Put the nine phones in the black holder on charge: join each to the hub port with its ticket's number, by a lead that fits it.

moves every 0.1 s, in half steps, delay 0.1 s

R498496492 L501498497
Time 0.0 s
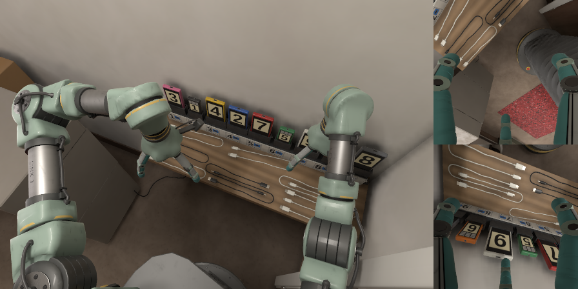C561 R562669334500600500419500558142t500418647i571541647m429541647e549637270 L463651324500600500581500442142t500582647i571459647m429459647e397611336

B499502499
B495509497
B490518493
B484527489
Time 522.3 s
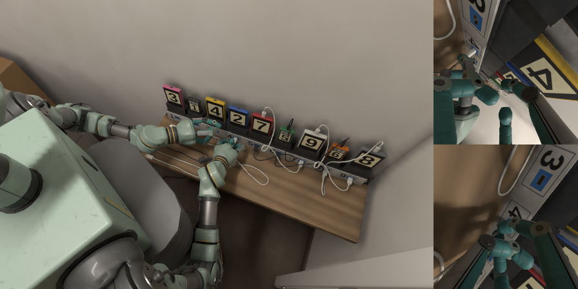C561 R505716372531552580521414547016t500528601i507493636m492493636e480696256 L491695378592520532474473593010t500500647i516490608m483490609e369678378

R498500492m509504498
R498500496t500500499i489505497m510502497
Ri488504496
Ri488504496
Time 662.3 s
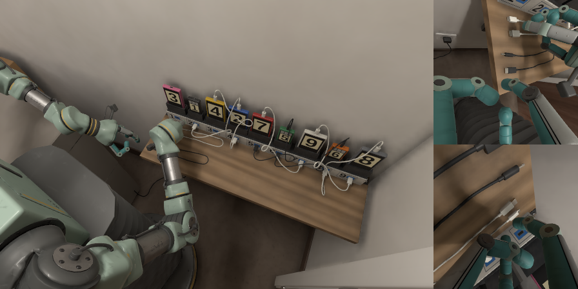C561 R448716390495580559495440580031t500529603i518510646m482510646e463685287 L414711375567573509573432509010t500500647i516490608m483490609e317635394

R517496521499526498500 L566498548
L550496534
R504498503 L527496518
L510496506
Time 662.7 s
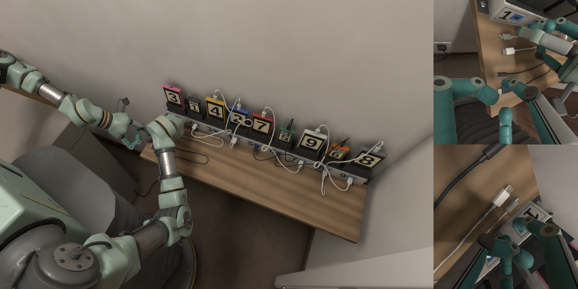C561 R450716393503581559504441581031t500528603i518510646m482510646e460685290 L422711382568573508572432509010t500500647i516490608m483490609e325634397

hold
hold
hold
R502502499
R504508503
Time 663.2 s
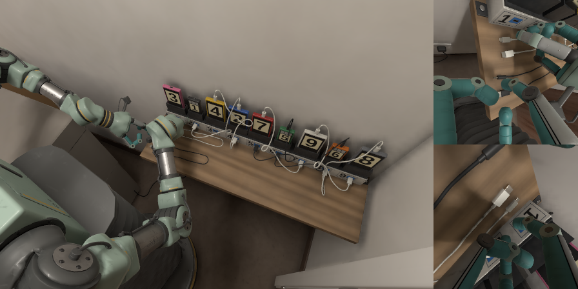C561 R450716393503581559504441581031t500529603i518510646m482510646e460685290 L423711382568573509572432509010t500500647i516490608m483490609e325633397

R504516505500502500500
R503522505
R502524504
R500522500500500500500
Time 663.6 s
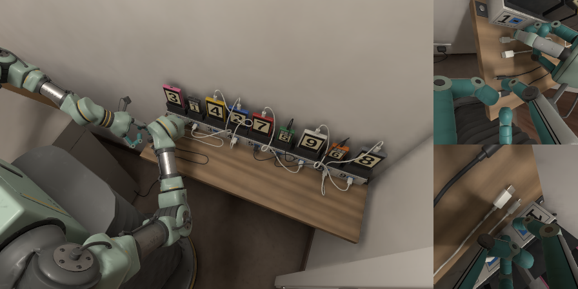C561 R451719394503581559504441581031t500528603i518510646m482510646e459685291 L423711382568573509572432509010t500500647i516490608m483490609e325633397

R501518497500496500500
R501514493500492500500
R503508488500484500500
R501506479500474500500
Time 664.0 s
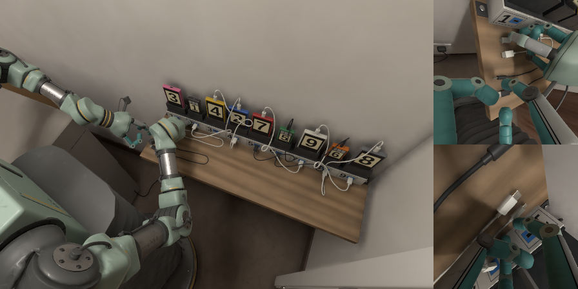C561 R451722394502581559502441581031t500528603i517512646m482510646e461685290 L423711382568573509572432509010t500500647i516490608m483490609e325633397

R501502475500464500500i503496501
R500500471500456500500i504494501
R500498469500452500500i505493501
R500498469498450501500m500499501
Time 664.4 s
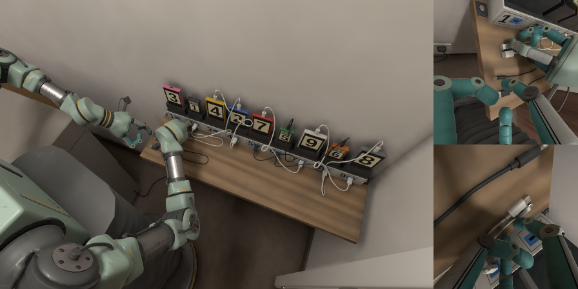C561 R450722390490581558487441579032t500529603i519511647m482511646e469684286 L423711382568573509572432509010t500500647i516490608m483490609e325633397

R500500469498450501500i502493499
R500500469498450501500i500494498
R500502469500450500500i498494498
R500502469499450498500i497496497m500500499
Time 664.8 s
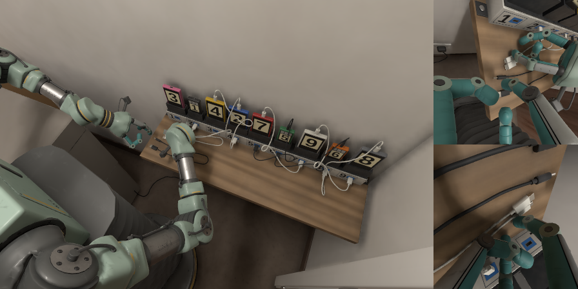C561 R450722386475581553466441573031t500528603i519509647m481510647e478680285 L423711382568573509572432509010t500500647i516490608m483490609e325633397

R500500469499452498500i497498498
R501500470500454500500i498500499m501500498
R501496475500460500500i501502502
R500490482500468500500i504504503m502499499
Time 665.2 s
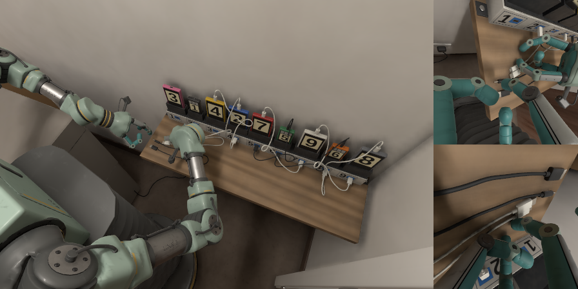C561 R449723381462581545448441562029t500529603i515509645m482511646e483677285 L423711382568573509572432509010t500500647i516490608m483490609e325633397

R497480488500480500500i505503503m501499500
R488472494i504502502m500500501
R480468496i501499500m499500501
R472466498500498500500i499498499e493498512
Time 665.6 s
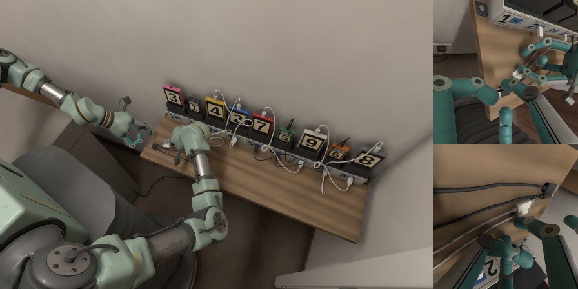C561 R448720380457581540441441556032t500528603i520512648m483510646e485675286 L423711382568573509572432509010t500500647i516490608m483490609e325633397

R472472498
R477478498
hold
Ri499500500
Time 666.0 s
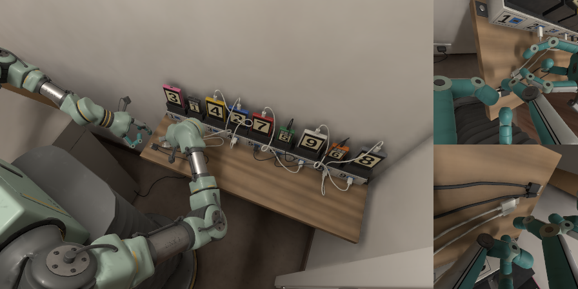C561 R444716380457581540441441555031t500529603i519511647m482510646e484675287 L423711382568573509572432509010t500500647i516490608m483490609e325633397

hold
hold
Ri494497501m506497501
hold
Ri493496499m506496500
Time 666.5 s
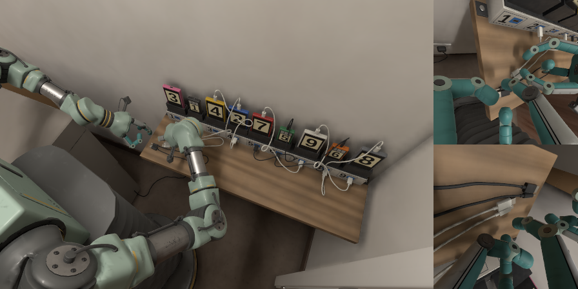C561 R444716380457581540441441555026t500529603i515509648m486508647e484675287 L423711382568573509572432509010t500500647i516490608m483490609e325633397

Rm504497499
Ri497498499
hold
Rm501500500
hold
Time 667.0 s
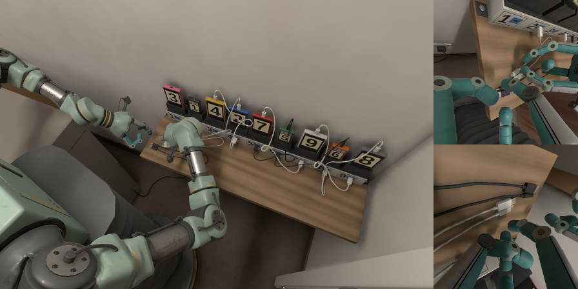C561 R444716380457581540441441555019t500528603i510506647m489506647e484675287 L423711382568573509572432509010t500500647i516490608m483490609e325633397

hold
R503498496501494502500t500499497 L510500480500498500500
R505498493501488502500 L521504461500494500500
R514500489502478504500t500499497 L529508446500492500500
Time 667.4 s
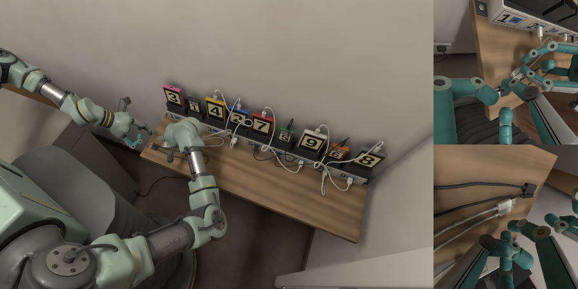C561 R444716379456581539440441554018t500528600i510506647m490506647e484674287 L424711380568573509572432510010t500500647i516490608m483490609e326635397

R520502486503468505500 L531508445500490500500
R525504483504460509500 L524504457
R526504481505454511500t500500501
R528504480507452510500 L504498489500498500500
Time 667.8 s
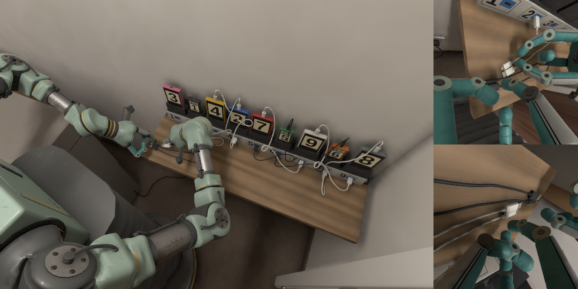C561 R447717377446578531433438540018t500527599i510506647m490506647e487672289 L428713373567573512572432513010t500500647i516490608m483490609e331641396

R528504480506452508500t500501502 L500498496
R524506482506454508500t500501502
R523506482504458509500
R517510485503468507500t500499498
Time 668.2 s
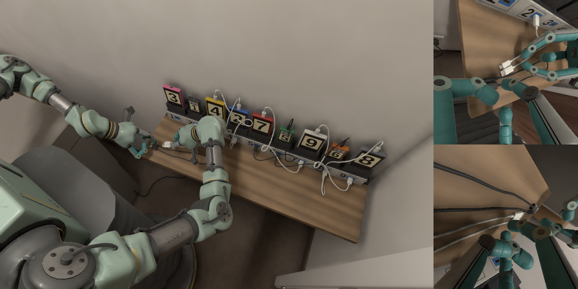C561 R451718374435574517428433520018t500528602i510506647m490506647e487668293 L428713373567573512572432513010t500500647i516490608m483490609e331642396

R513512489502478504500
R505514493501488502500
R503514496t500500499
R501512497
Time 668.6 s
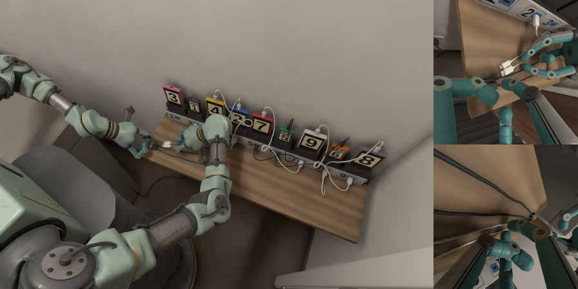C561 R453721373433573511428432512018t500527599i510506647m490506647e486667296 L428713373567573512572432513010t500500647i516490608m483490609e331642396

R501508497t500500501
hold
Rt500501502
Rt500501502
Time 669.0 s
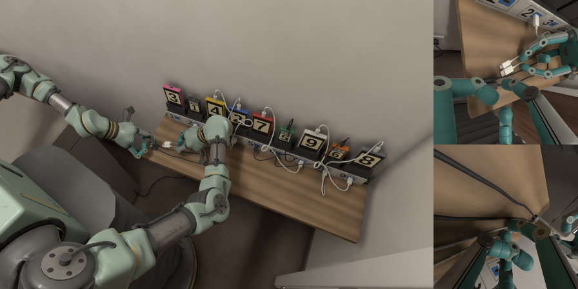C561 R453722373433573511428432512018t500528600i510506647m490506647e486668296 L428713373567573512572432513010t500500647i516490608m483490609e331642396

hold
Rt500499498
hold
Ri506503500m494503500
hold
Ri506503499m494503499
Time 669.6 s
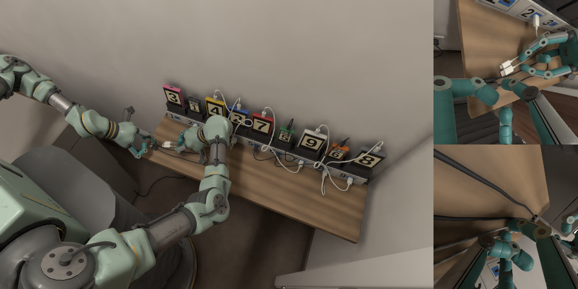C561 R453722373433573511428432512023t500527599i514508647m486508647e486668296 L428713373567573512572432513010t500500647i516490608m483490609e331642396

Ri505503500m495503500
Rt500501501i503502500
Rt500501502
Rt500501502
Rt500500502
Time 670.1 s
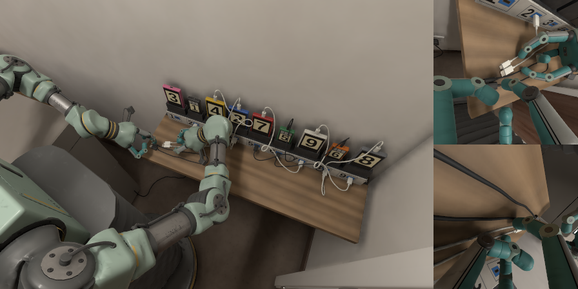C561 R453722373433573511428432512031t500528602i518510646m481511646e486668296 L428713373567573512572432513010t500500647i516490608m483490609e331642396

hold
Rt500500501
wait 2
R498498496498500501500
R500496496496500500500
R499496494491500500500
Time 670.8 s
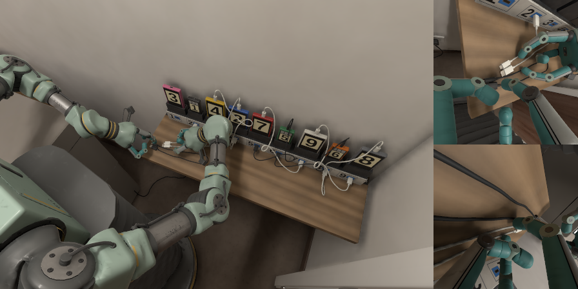C561 R453722372432573511428432513031t500528602i518510646m481511646e485667297 L428713373567573512572432513010t500500647i516490608m483490609e331642396

R500494491487500502500
R499494489482500504500
R499494489479500503500
R499496489481500502500
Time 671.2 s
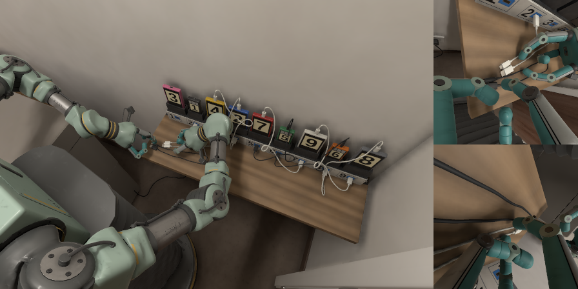C561 R453722371431573504429432519031t500528602i518510646m481511646e485665299 L428713373567573512572432513010t500500647i516490608m483490609e331642396

R500498491486500502500
R500502496490500503500
R499502498
R498502505
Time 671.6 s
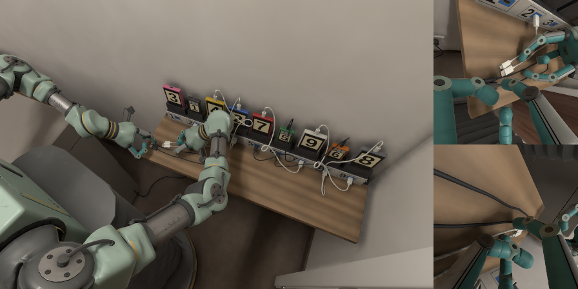C561 R453722371430572499430432524031t500528602i518510646m482511646e484664303 L428713373567573512572432513010t500500647i516490608m483490609e331642396

R500500509m500499500
R500500513
R500498513m498497501
R499496512m496497502
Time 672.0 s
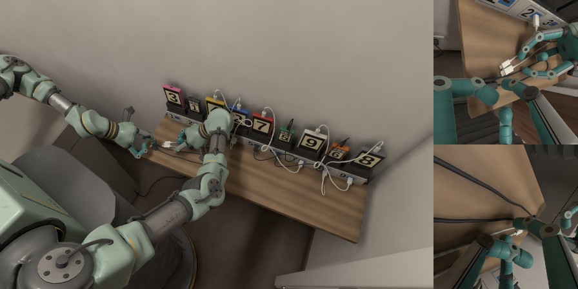C561 R453722373430572499430432524029t500528602i518510646m484511646e482662306 L428713373567573512572432513010t500500647i516490608m483490609e331642396

R499492507m494496503
R496488502504500498500m491496503
R489486496505500497500m490497502
R483488493512500497500m491498500
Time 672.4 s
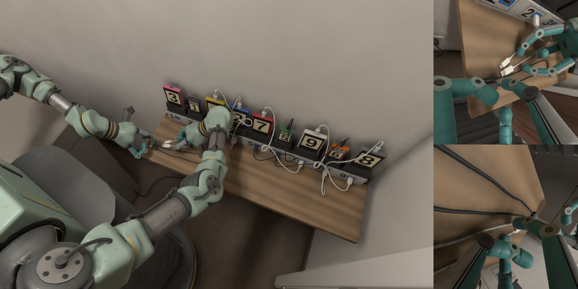C561 R452721374431572500430433523032t500528602i518510646m479508648e482662306 L428713373567573512572432513010t500500647i516490608m483490609e331642396

R476488492516500497500m496502499
R471490492521500497500m503503498
R471490492521500497500m506503499
R477494493519500498500m506501499
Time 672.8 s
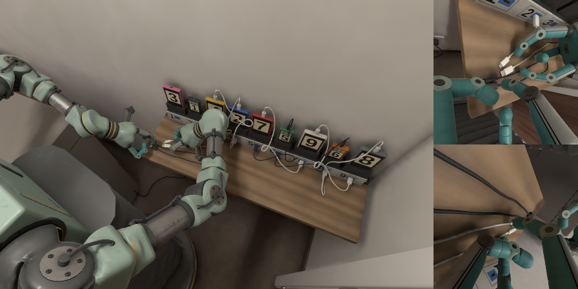C561 R448720373432573507428432516033t500528602i518510646m478510647e484666299 L428713373567573512572432513010t500500647i516490608m483490609e331642396

R482494495514500498500
Rm502500500
R495496498504500500500
hold
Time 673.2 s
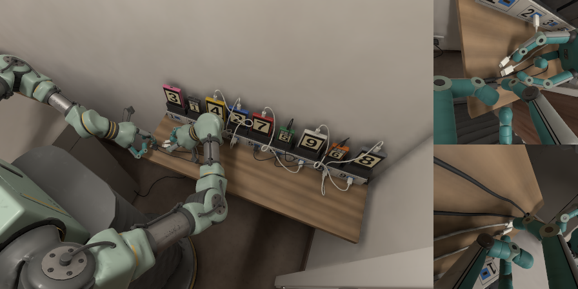C561 R446720373433574511427432512031t500528602i518510646m481510647e484669296 L428713373567573512572432513010t500500647i516490608m483490609e331642396

hold
hold
R500500496 L504502498
R500506496 L511508499
R500508496498498501500 L519516502
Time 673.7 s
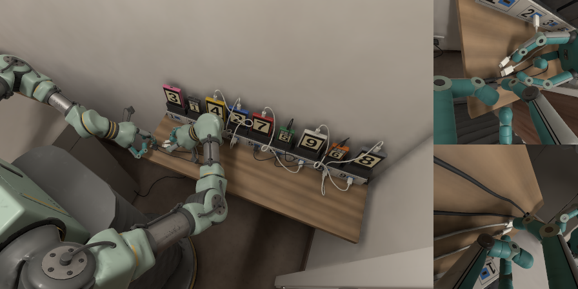C561 R446720373433573512428432512031t500528602i518510646m481510647e484669296 L428713373567573512572432513010t500500647i516490608m483490609e332642395

R499510498 L526522503
L526526503
L521526503502502499500
L512522501
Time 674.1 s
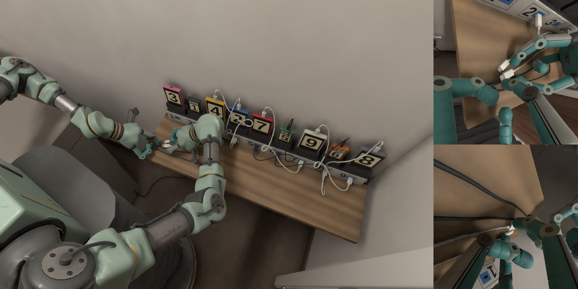C561 R446722373432573510428432512031t500528602i518510646m481510647e483669297 L432717374567573512572432513010t500500647i516490608m483490609e336645395

L502518499
L496512497
L495508498
hold
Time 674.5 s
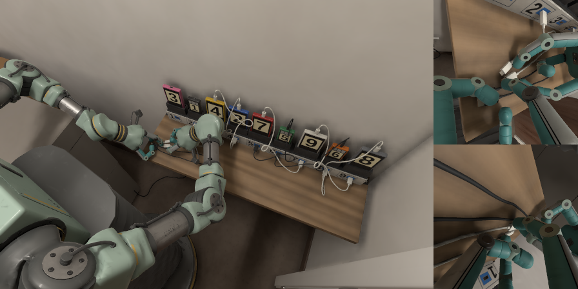C561 R446722373433573510428432512031t500528602i518510646m481510647e483669297 L433720374567573512572431512010t500500647i516490608m483490609e336646394

L497504499
hold
Lt500499500
hold
R501498497
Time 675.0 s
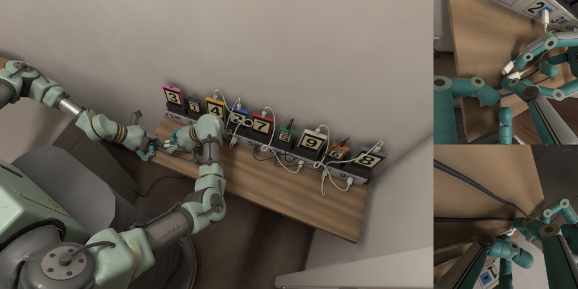C561 R446722373433573510428432512031t500528602i518510646m481510647e483669297 L432720374568573512572431512010t500501647i516490608m483490609e336646394

L499502498
hold
Ri491495498m508496499 Lt500498499
Ri488493494m512493494
Ri488493494m512493494
Ri488493493m512493493
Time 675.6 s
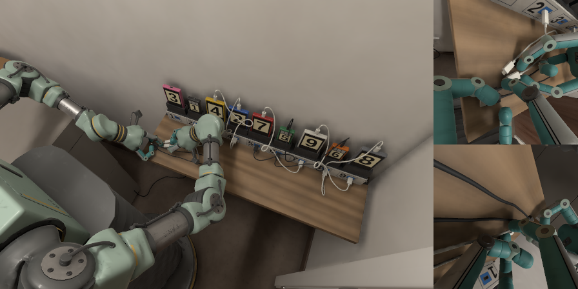C561 R446722373433573510428432512016t500528602i508505642m491505643e483669297 L432720374568573512572431512010t500501647i516490608m483490609e336646394

Ri489494493m511494492
Ri489495493m511494492 Lt500498499
Rt500499497i488495492m512495492
Ri488496492
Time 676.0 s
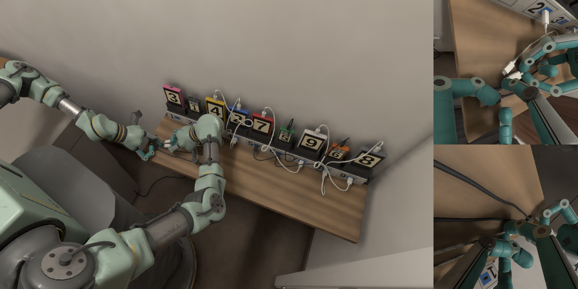C561 R446722373432573510428432512013t500528602i507501641m492502641e483669297 L432721374568573512571431512010t500500647i516490608m483490609e336646394

hold
Rt500500499 Lt500498498
hold
Rt500500501i487497492
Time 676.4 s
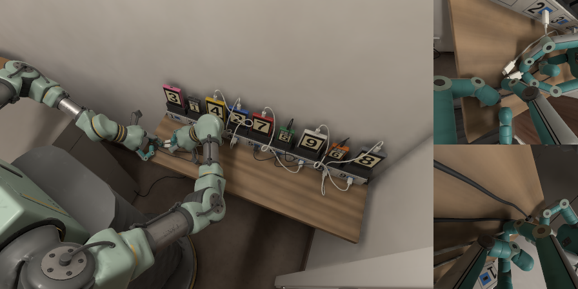C561 R446722373433573510428432512012t500528599i507500640m492500641e483669297 L432721374568573512572431512010t500499646i516490608m483490609e336647394

Ri485500491m513498492 Lt500499500
Rt500501502i485501492m515500492
Rt500501502m516502492
Lt500500501
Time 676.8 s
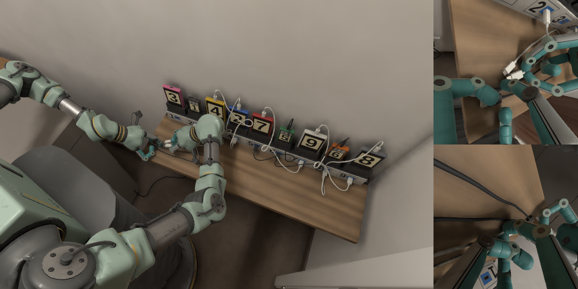C561 R446722373433573510428432512012t500528601i507500640m492501641e483669297 L432721374567573512572431512011t500499646i516490608m483490609e336647394

Rt500499498 L498496496
Ri485499491 L496494497
Rm516500491 L492488497
R499496498t500500499 L485478496t500501500
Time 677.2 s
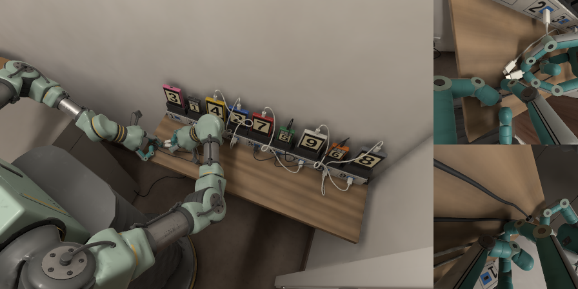C561 R446722373433573510428432512012t500527600i507501641m493502641e483669297 L432721374567573512572432512010t500499647i516490608m483490609e335646394

R499492498 L475464494
R499486498 L465452492
R498478496 L462446490
R500472496 L464450491
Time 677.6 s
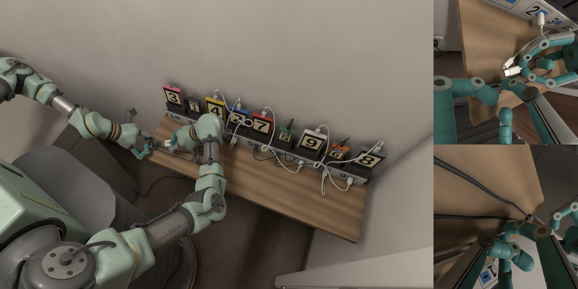C561 R446721373433573510428432512012t500528599i507501641m493502641e484669297 L427714373567573512572431512010t500500647i516490608m483490609e330642395

R500468496 L474462492
R501468497
R501472497 L494490496
R500478500
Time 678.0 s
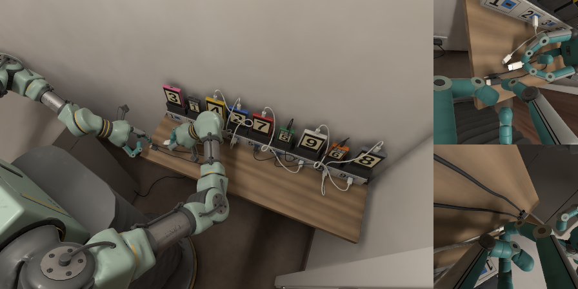C561 R446716373433573510428432512012t500528599i507501641m493502641e486667296 L424710373567573512572431512010t500500647i516490608m483490609e327639396

R499484498
hold
hold
R501496497
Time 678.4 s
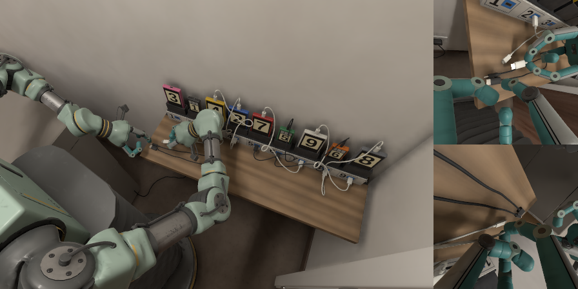C561 R446714373433573510428432512012t500528599i507501641m493502641e486667296 L424710373567573512572431512010t500500647i516490608m483490609e327639395

hold
hold
R500488487500506500500
R501480475500512500500
R502472468500518500500
